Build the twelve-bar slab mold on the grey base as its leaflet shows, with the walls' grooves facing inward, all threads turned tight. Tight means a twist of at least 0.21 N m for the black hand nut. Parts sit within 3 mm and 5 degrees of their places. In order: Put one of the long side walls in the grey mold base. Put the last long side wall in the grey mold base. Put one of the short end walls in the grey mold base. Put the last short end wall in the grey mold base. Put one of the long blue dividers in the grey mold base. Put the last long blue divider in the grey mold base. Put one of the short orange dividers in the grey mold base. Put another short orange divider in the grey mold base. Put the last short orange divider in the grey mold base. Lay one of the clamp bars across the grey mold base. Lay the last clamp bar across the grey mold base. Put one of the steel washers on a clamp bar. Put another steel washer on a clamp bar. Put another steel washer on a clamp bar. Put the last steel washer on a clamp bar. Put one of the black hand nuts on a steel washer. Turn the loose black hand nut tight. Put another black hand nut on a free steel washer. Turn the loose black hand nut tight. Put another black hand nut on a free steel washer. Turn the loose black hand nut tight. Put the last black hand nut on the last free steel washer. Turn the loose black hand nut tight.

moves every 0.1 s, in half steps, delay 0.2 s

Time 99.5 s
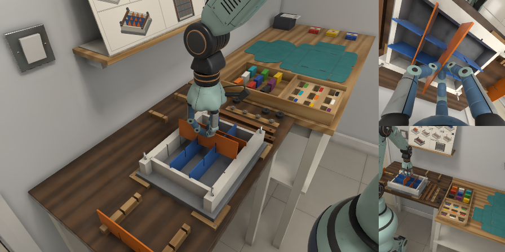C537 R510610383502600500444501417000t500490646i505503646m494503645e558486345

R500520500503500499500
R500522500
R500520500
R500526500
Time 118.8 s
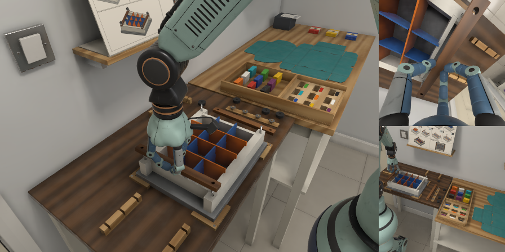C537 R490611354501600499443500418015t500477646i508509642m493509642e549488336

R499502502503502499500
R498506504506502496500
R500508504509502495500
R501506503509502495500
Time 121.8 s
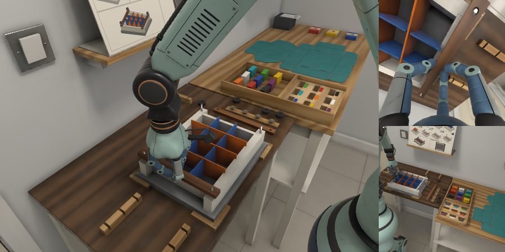C537 R490617355506600507442509419015t500477646i508509642m493509642e544491336

R498502499
hold
R501502498
hold
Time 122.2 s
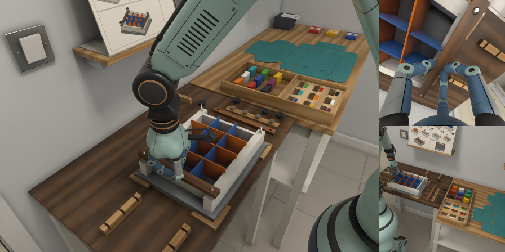C537 R490617355506600507442509419015t500477646i508509642m493509642e544491337

R500500500
hold
R500500500
R500504500i497492498m504490496
R500508500500498500500
R500510500
R500510500
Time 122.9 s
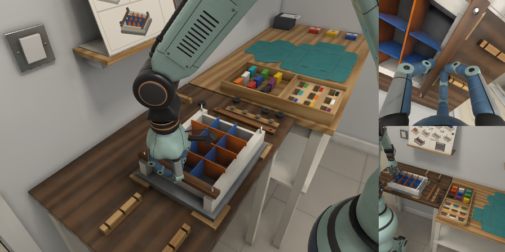C537 R490618355506600507442509419015t500477646i508509642m493509642e543491337

hold
hold
hold
Rt500507497i499496498m502495498
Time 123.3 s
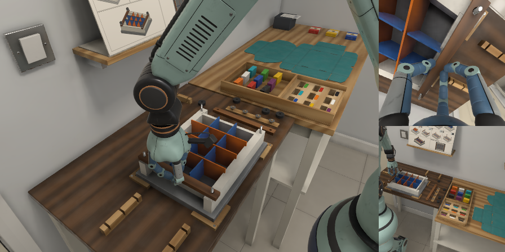C537 R490619355506600507443509418015t500477646i508509643m493509643e542492337

Rt500501500i499500500m501500500
Rt500498500i502501500m498501500
Rt500496500i504502501m496502501
Rt500493500i511505502m488504502
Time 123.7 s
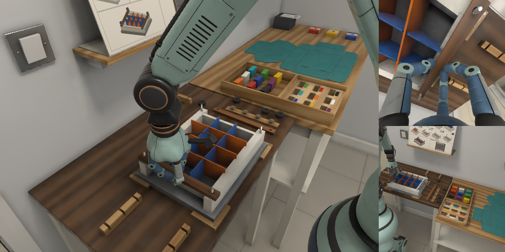C537 R490619355506600507443509418016t500476647i508510643m493510643e542492337

Rt500493500i515505503m485505503
Rt500498500i512503503m488503503
Rt500502500m492502502
R502488501i504500501m496500501
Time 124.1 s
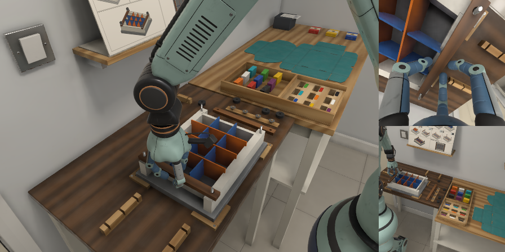C537 R490620355506600507443509418035t500469647i519514645m481514645e542492337

R504466502
R517452515
R541454539
R565462559497502501500
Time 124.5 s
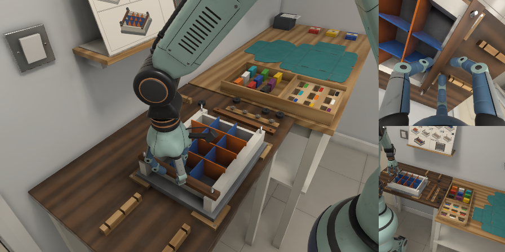C537 R491615355506600507443509418040t500472647i524514646m476514646e544490336

R578472570
R580480575497500501500
R581486578497500501500
R577492580
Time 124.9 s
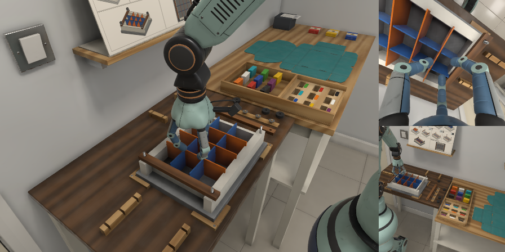C537 R505607368505600505442507419040t500472647i524514646m476514646e557485337

R574500583500502500500
R570510586
R564520590498500499500
R557528591498500499500
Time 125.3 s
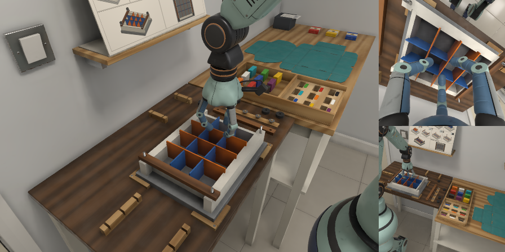C537 R522606386503600503441504419040t500472647i524514646m476514646e565483340

R553538594500502500500
R550546592500502500500
R543552591500500500500
R540554589500500500500
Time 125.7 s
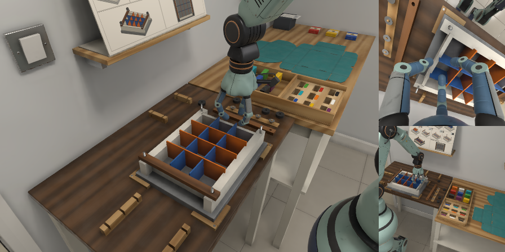C537 R534613405502600501441502419040t500472647i524514646m476514646e564486351

R538554589499500502500
R533550575
R524542553
R512528530
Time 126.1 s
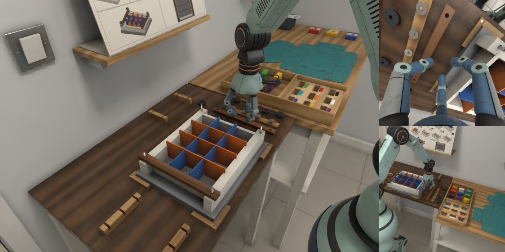C537 R543624424501600498441499419040t500472647i524514646m476514646e562496368

hold
R501504503
R500500500500502500500
hold
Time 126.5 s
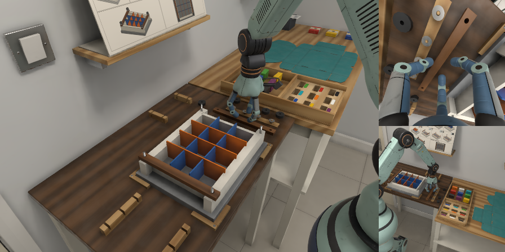C537 R545629430501600499441500419040t500472647i524514646m476514646e562501376

R500500500500500500500
R499506497
R500518496
R500528496499500502500
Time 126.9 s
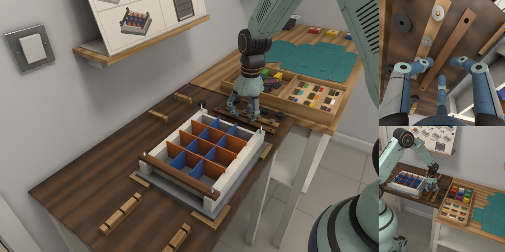C537 R545629430501600499440500420040t500472647i524514646m476514646e562501376

R499532497
R501524498
hold
R500502500
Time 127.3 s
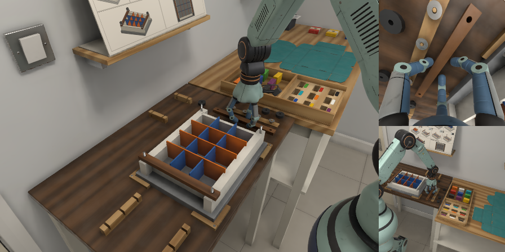C537 R545635429500600498440499420040t500472647i524514646m476514646e561504378

Rt500499500
hold
Rt500505500i496498500m504498500
hold
Ri496498500
Rt500505500i496497500m504498500
Rt500505500i496497500m504498500
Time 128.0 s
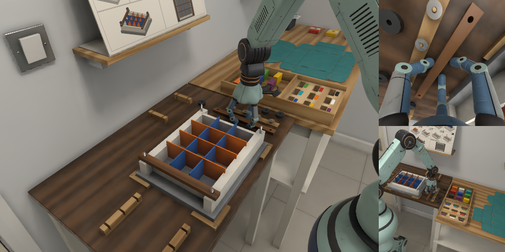C537 R545635429500600499440499420035t500475647i522513647m478513646e561504379

R501502498498500499500t500501500i496497500m504497500
Rt500505498i495497498m504497498
Rt500510495i490493494m509493494
Rt500514493i486491491m513491492
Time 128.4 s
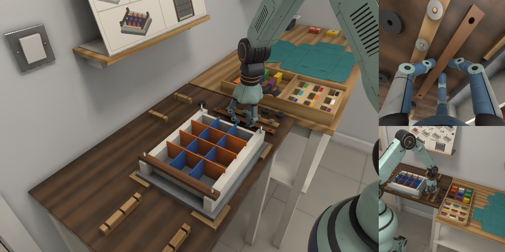C537 R545635429501600499441499420028t500477647i519511647m482511647e561504379

Rt500514494i489491493
R498496499t500515494i494491496m507491496
R498486499t500514494i499491498m502491498
R500468500i494492496m505492496
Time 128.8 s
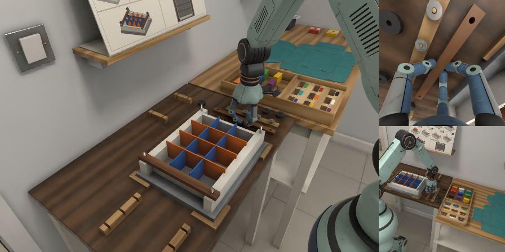C537 R545636429501600498441499420017t500478646i509510642m490510642e561504379

R500450500500502500500
R496442500500514500500
R487440500500534500500
R478448499500550500500
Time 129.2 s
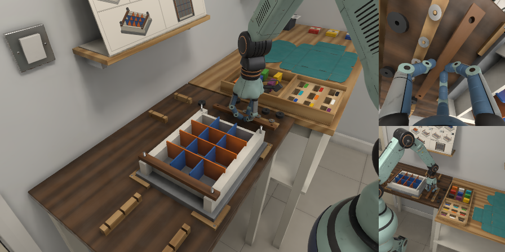C537 R545629429501600498440499420016t500478646i509510642m491510642e562501375

R474462499500560500500
R471470500500564500500
R471472500498566499500t500514494i496492497
R471470500498566499500
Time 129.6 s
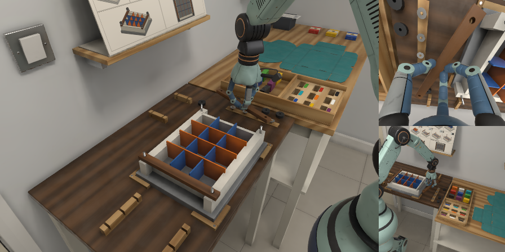C537 R541618429500600499416500445016t500478646i508510642m491510642e563496370

R471470500500566500500
R474474499501566498500
R475476497500566500500
R477478498500566500500
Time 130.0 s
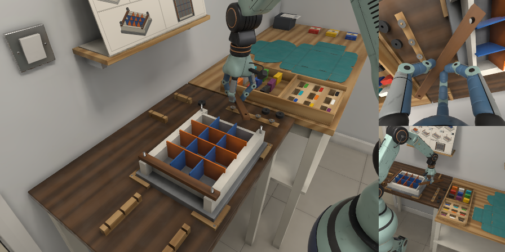C537 R535611429501600498400500493016t500478646i508510642m491510642e562495367

R480480495500568500500
R484486492500566500500
R487490490500566500500
R491494487500566500500
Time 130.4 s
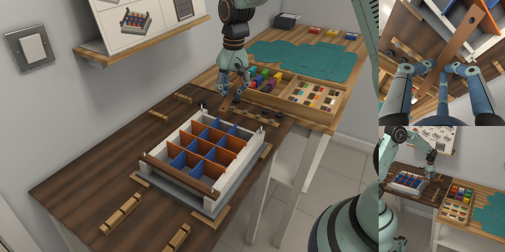C537 R530606428501600498410501543016t500478646i508510642m491510642e561494365

R494498484500566500500
R497502483498566499500
R500504482498566499500i497491496
R500506480500566500500
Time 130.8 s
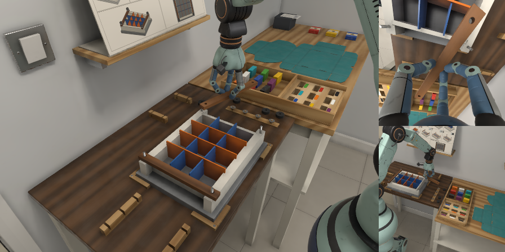C537 R527605425501600498442502581016t500478646i508510642m491510642e561493363

R501508478501566498500
R502510477501568498500
R504510478500566500500
R503510479500566500500
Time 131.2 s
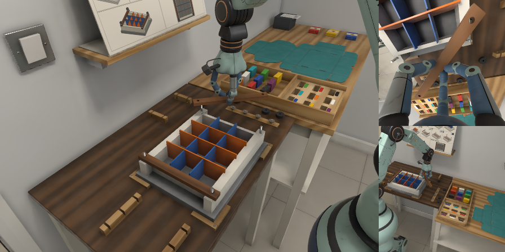C537 R527606421501600498489502599016t500478646i508510642m491510642e561492361

R503510479500564500500
R502510481500556500500
R502514486500544500500
R502514492498526499500
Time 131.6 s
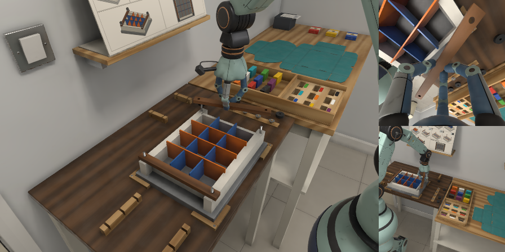C537 R528609416500600498538502593016t500478646i508510642m491510642e561491359

hold
R500500500500502500500
hold
Ri497490497m504491497
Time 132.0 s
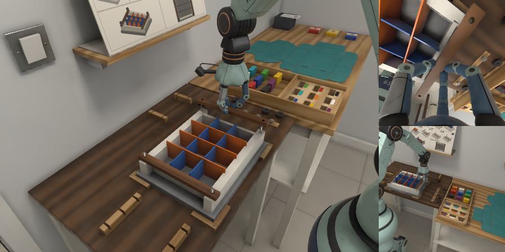C537 R528611414501600497557502582016t500478646i508510642m491510642e561491359

R499502502
R499504502496498503500
R499504502495498506500i495492496m505493496
R499504502495500506500
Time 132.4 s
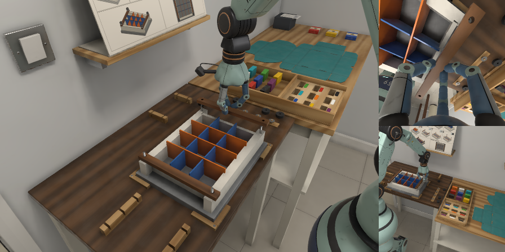C537 R529611414500600498557502582015t500478646i508509642m492510643e561491359

R500504500496500505500
R500506500
R500508500
R500510500
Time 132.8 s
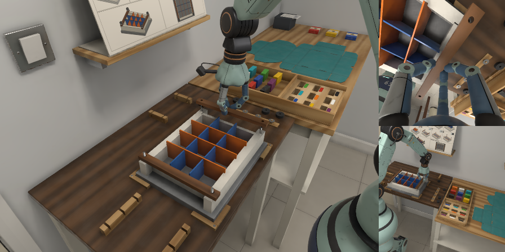C537 R528612414496600494556507582015t500478646i508510642m492510642e561492361

R500510500
R500512500
R501510498
hold
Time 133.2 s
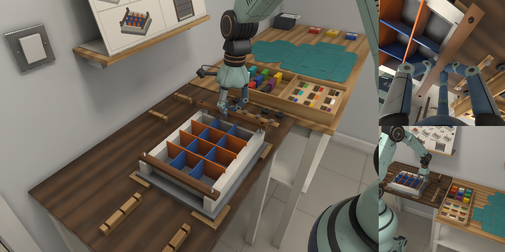C537 R528614414496600494556507582015t500478646i508510642m492510642e561492362

hold
R500502500
R502504501
R502506501
R500506500
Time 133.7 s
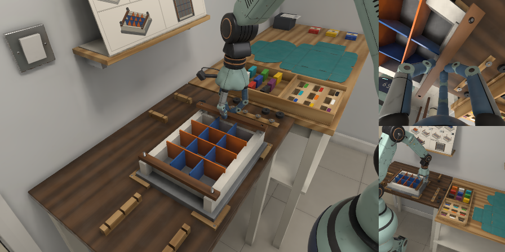C537 R528616414496600494556507582015t500478646i508510642m492510642e560493363

R500504500
R499502502
R497502501
R498502499
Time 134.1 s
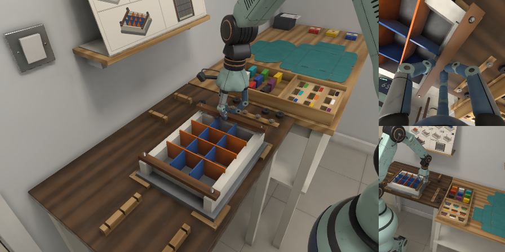C537 R528617414496600494556507582015t500478646i508510642m492510642e560493363

R501500498502500501500
hold
R503500499
hold
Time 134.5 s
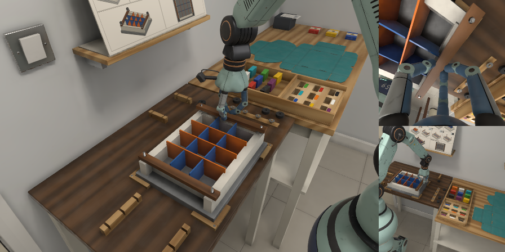C537 R528617414496600494556507582015t500478646i508510642m492510642e560493363

R502502501
hold
R499500502
hold
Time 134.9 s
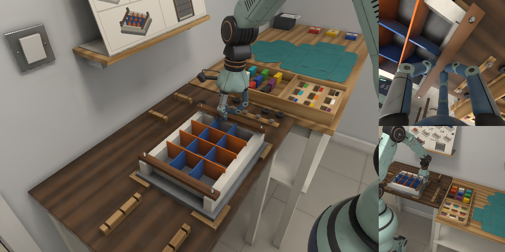C537 R528617414496600494556507582015t500478646i508510642m493510642e560493363

R500502500
hold
hold
hold
R499504497
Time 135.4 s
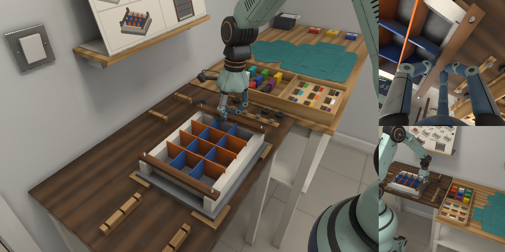C537 R528618415496600494556507582015t500478646i508510642m492510642e560494363

R499510497
R500512500
R500508500
R500504500
hold
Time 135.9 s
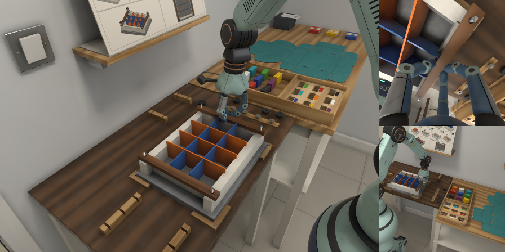C537 R528619414496600494556507582015t500478646i508510642m493510642e559494364

hold
Rt500507497i498496498m502496498
Rt500501500i499500500m501500500
Rt500498500i502501500m498501500
Rt500496500i504502500m496502500
Rt500493500i511504502m489504502
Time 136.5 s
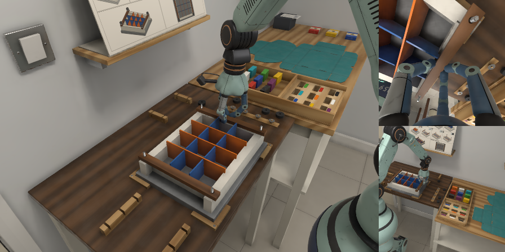C537 R528620414496600494556507582016t500477647i508510642m492510642e559494364

Rt500493499i515504503m486504503
Rt500497500m488503504
Ri508501502
R500486500t500502501i504500502m496500502
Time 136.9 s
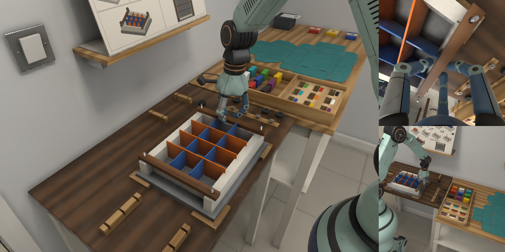C537 R528620414496600494556507582031t500471647i516513644m484513644e559494365

R500464500t500501500
R500448500t500501500m498500500
R500446500
R500460500m499500500
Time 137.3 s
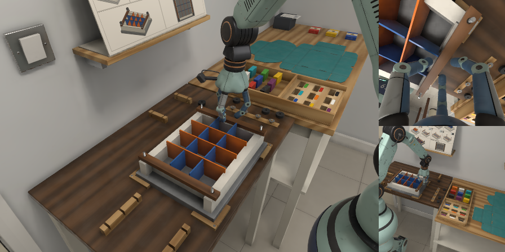C537 R528616414496600495556507582041t500471647i524515646m477514647e560493363

R500482500
hold
hold
hold
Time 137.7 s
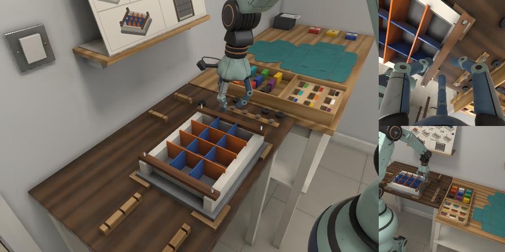C537 R528608414496600495556507582041t500471647i525514647m475515647e563490358

Rt500497501i503501501m498501501
Rt500485504i513508504m487507504
Rt500466504i530517504m470517504
Rt500457501i539523500m460523500
Rt500462496i535520496m465520496
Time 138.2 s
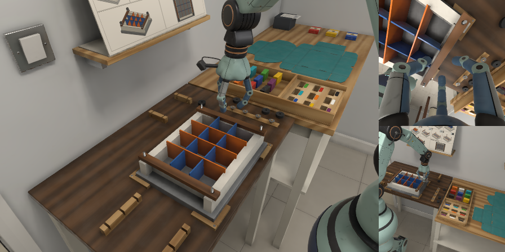C537 R528608414496600494556507582056t500463649i531518649m469518649e563490359

hold
Rt500489497
hold
hold
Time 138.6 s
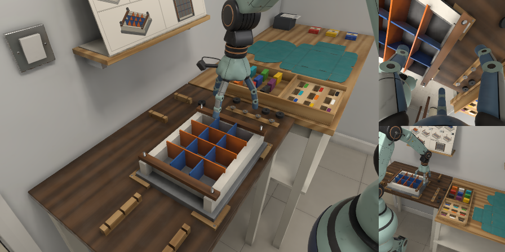C537 R528608414496600494556507582142t500421647i569540647m431540647e563490359

Rt500501500i499500500m501500500
R500494500t500513500i490494500m510494500
R502490501
R505490504t500511499i491495499m509495499
